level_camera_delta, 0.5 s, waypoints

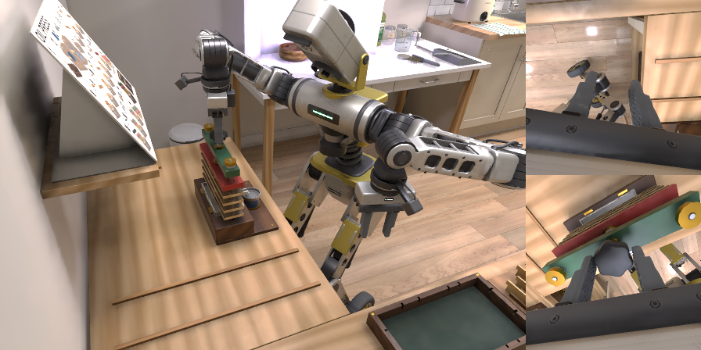R -108 464 880, 0 100 0, -14 0 99, 47. L 258 566 623, 0 100 0, -100 0 -8, 41. Base. Camera 1539, 1 56 83, 100 -2 0

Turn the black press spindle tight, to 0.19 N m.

R501501500500621499494 L500500500 B500500500
